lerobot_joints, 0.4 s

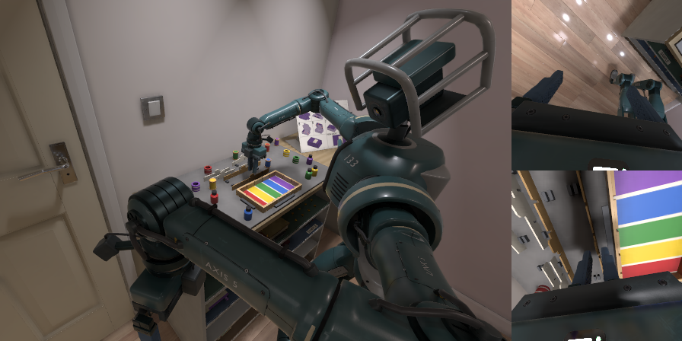R joints 109 55 -124 100 -82 70 -23, 463 -303 77, -1 0 -100, -89 45 1, 17. L joints -8 108 17 103 109 -93 17, 375 450 245, 0 0 -100, 0 -100 0, 110. Torso joints 357. Base. Camera 221 643 650, 20 -84 -51, -96 -28 8
{"right_j1.pos": 108.7, "right_j2.pos": 54.6, "right_j3.pos": -123.9, "right_j4.pos": 99.7, "right_j5.pos": -81.7, "right_j6.pos": 70.5, "right_j7.pos": -22.7, "right_grip.pos": 16, "left_j1.pos": -8.4, "left_j2.pos": 108.2, "left_j3.pos": 16.5, "left_j4.pos": 102.9, "left_j5.pos": 109.2, "left_j6.pos": -93.1, "left_j7.pos": 17.4, "left_grip.pos": 100, "t1.pos": 357.4, "forward.pos": 0.0, "left.pos": 0.0, "turn_left.pos": 0.0}

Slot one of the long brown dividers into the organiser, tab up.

{"right_j1.pos": 107.3, "right_j2.pos": 54.4, "right_j3.pos": -124.1, "right_j4.pos": 99.3, "right_j5.pos": -82.5, "right_j6.pos": 69.2, "right_j7.pos": -22.4, "right_grip.pos": 16, "left_j1.pos": -8.5, "left_j2.pos": 108.2, "left_j3.pos": 16.5, "left_j4.pos": 102.9, "left_j5.pos": 109.3, "left_j6.pos": -93.1, "left_j7.pos": 17.4, "left_grip.pos": 100, "t1.pos": 357.4, "forward.pos": 0.0, "left.pos": 0.0, "turn_left.pos": 0.0}
